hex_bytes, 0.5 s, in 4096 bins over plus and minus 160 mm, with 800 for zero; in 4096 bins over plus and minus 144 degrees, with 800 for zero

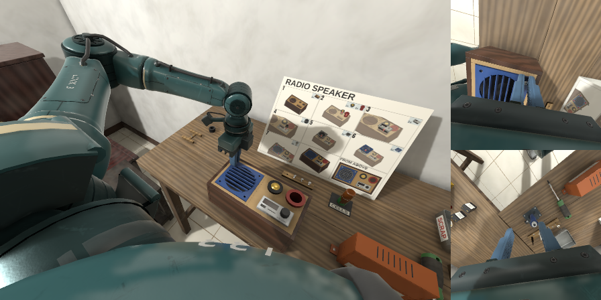R 531 256 -102, 0 100 1, -52 -1 85, 49. L 30 405 360, 0 100 0, 56 0 83, 8. Base. Head 37 45. Camera 1320, 0 71 71, 100 0 0

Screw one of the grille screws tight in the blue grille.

8008008008008008008E77D483C8047FF7FCB84FFF800800800800800
